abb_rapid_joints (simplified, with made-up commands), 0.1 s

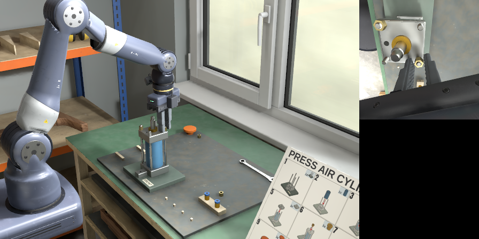R joints 0 30 87 0 63 71, 501 -1 196, 0 0 -100, 95 32 0, 20. Torso joints 471. Base. Camera -233 -1166 826, 52 76 -40, 82 -57 -2
MoveAbsJ [0.1,29.6,87.0,-0.1,63.5,71.5], v10, fine, tool0;
g_MoveTo 20.0;
Set_torso [470.6];
Set_base [0.0,0.0,0.0];

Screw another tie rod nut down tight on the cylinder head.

MoveAbsJ [0.4,29.5,87.1,0.4,63.4,42.2], v20, fine, tool0;
Set_base [0.1,0.1,0.0];
